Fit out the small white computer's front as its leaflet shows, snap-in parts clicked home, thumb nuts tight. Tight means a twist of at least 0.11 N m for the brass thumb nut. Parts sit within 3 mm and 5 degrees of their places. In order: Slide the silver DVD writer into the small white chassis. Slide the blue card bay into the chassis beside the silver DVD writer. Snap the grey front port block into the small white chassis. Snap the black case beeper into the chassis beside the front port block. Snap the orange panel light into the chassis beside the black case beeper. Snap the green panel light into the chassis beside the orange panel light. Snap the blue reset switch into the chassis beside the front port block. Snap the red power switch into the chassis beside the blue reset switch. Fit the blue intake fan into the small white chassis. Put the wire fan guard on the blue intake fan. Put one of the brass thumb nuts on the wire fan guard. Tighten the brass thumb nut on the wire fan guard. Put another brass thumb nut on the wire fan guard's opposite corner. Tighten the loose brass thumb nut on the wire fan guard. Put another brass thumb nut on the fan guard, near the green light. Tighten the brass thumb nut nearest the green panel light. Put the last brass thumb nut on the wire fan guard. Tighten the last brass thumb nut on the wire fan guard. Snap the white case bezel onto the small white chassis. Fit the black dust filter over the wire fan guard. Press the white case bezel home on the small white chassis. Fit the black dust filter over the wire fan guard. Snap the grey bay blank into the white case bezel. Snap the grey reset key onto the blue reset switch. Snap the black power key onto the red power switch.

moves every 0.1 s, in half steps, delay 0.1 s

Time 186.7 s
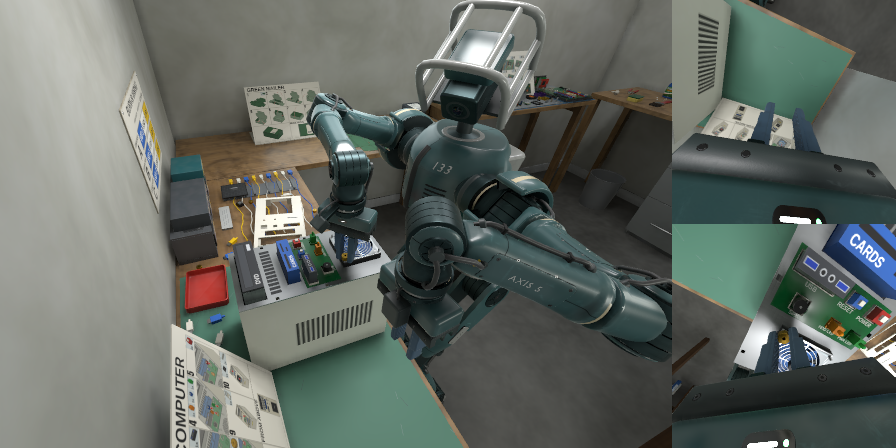C537 R504622380500600499415500552015e493569454 L526610319500600500548500412027e596582312

R496502499501616501500
R496502499501616501500
R496502499501616501500
R494502500501616501500
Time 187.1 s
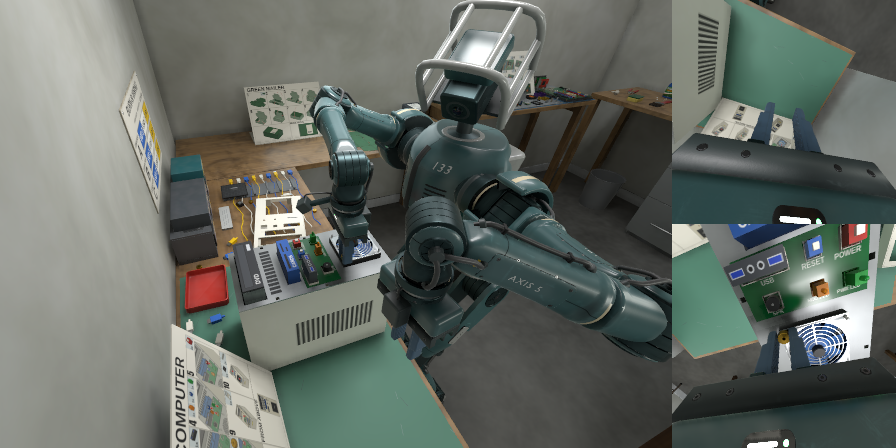C537 R505622380500600500481500598015e495565454 L526610319500600500548500412027e596582312

R494502500500616503500
R494502500500616503500
R494502500501616501500
R496502502500616500500
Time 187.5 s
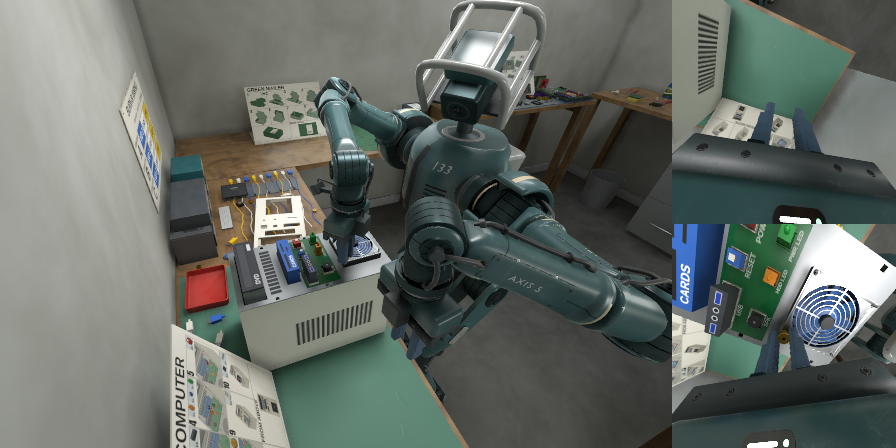C537 R505622380500600500559500581015e498560454 L526610319500600500548500412027e596582312

R496502502501608501500e525470499
R496502502501570501500
hold
hold
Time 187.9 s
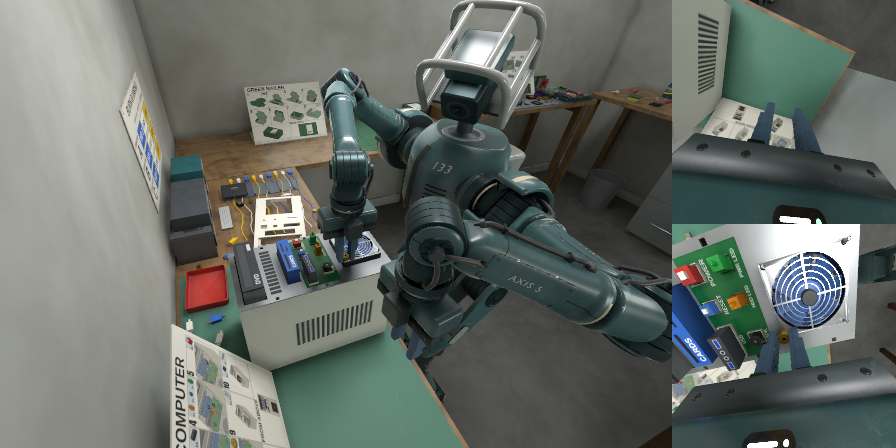C537 R505622380501600500595500532015e503555454 L526610319500600500548500412027e596582312

hold
R500500500500500500500
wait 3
R497502500499452501510
R496502502499406501508
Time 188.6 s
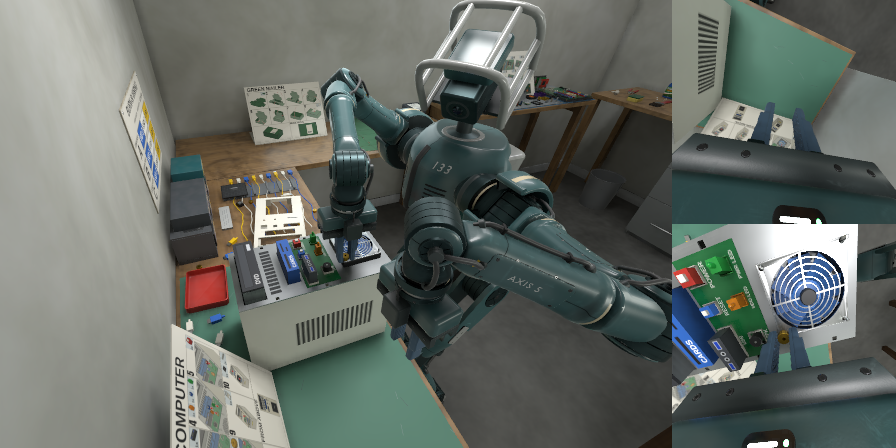C537 R505622380501600500594500533015e503555454 L526610319500600500548500412027e596582312

R496502502500384500500
R500500500501384501500
R501500499500384500500
R501500499500384500500
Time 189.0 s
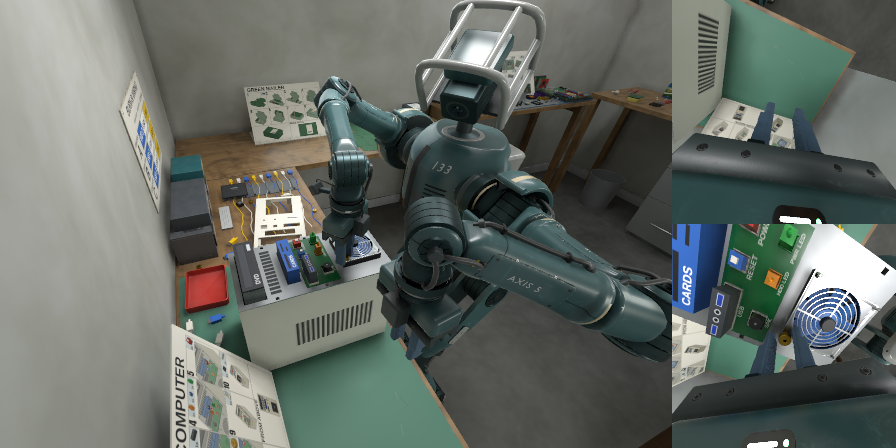C537 R504622380500600500541500591023e499560454 L526610319500600500548500412027e596582312

R500500500500384500500
R500500500500384500500
R500500500500384500500
R500500500500384500500
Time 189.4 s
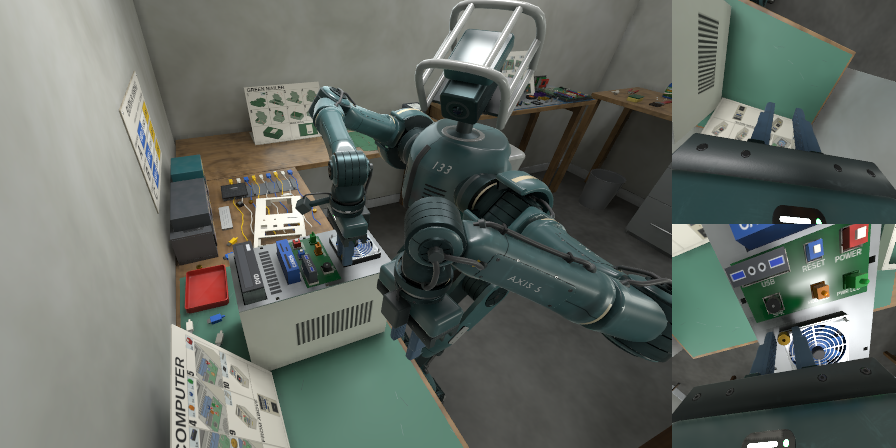C537 R504622380500600500460500592023e495565454 L526610319500600500548500412027e596582312

R500500500500384500500
R500500500500384500500
R501500499500384500500
R500500500500384500500
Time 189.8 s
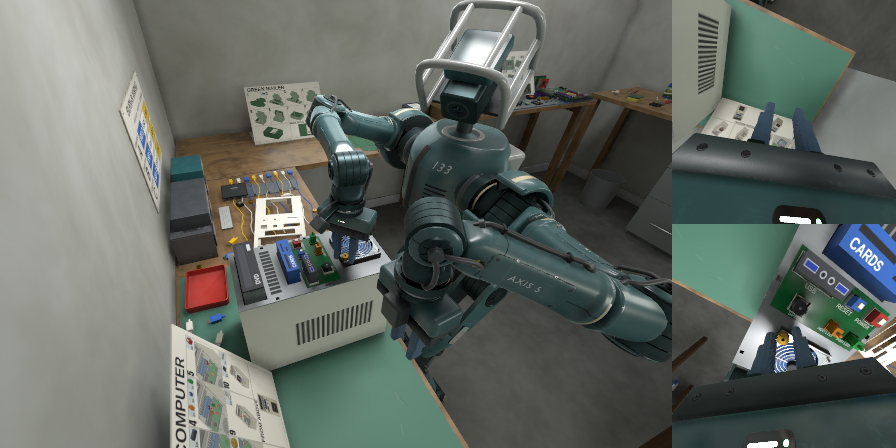C537 R504622380500600500405500532023e493570454 L526610319500600500548500412027e596582312

R500500500500382500500
R500500500500382500500
R500500500500384500500
R500500500500384500500
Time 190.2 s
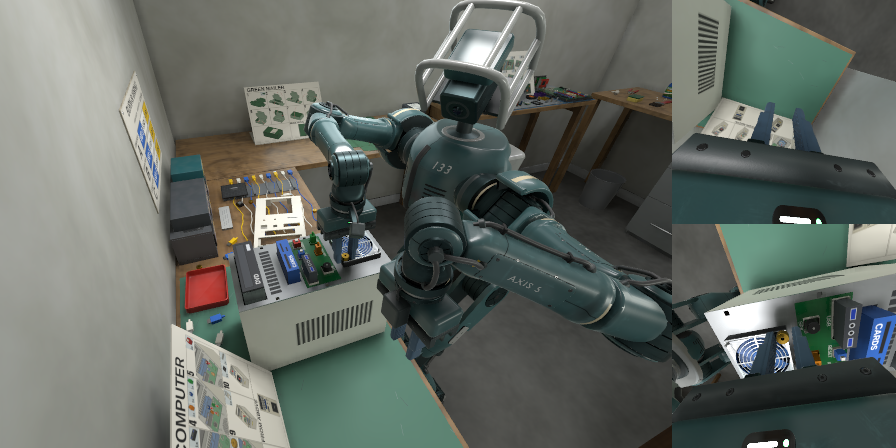C537 R504622380500600500413500451023e491574453 L526610319500600500548500412027e596582312

R501500499500384500500
R500500500500384500500
R500500500500384500500
R500500500500384500500
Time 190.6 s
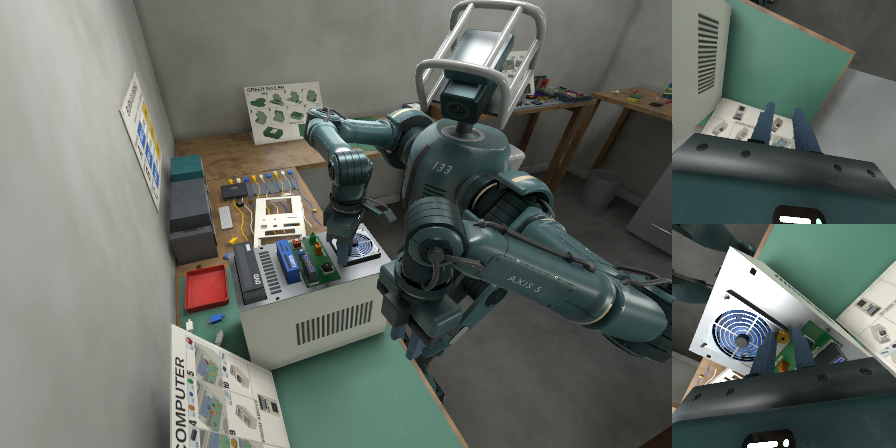C537 R504622380500600500477500403023e490578453 L526610319500600500548500412027e596582312

R500500500500384500500
R501500499500384500500
R500500500500384500500
R500500500500398500488
